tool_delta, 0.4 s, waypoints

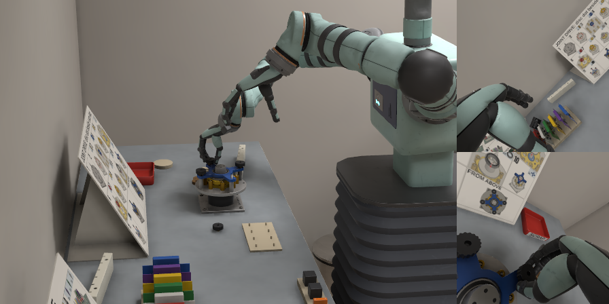R -46 745 2008, 0 100 0, -82 0 57, 20, tips 13 23 104, 18 57 105, 3 54 105. L 49 455 1464, 0 100 0, 99 0 11, 81, tips 13 10 103, 18 -89 104, 3 -90 105. Base. Camera 859, 0 34 94, 100 0 0

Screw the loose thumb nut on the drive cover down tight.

R501500499500499477504t500498500i500503500m499502500 L500499501 B500500500
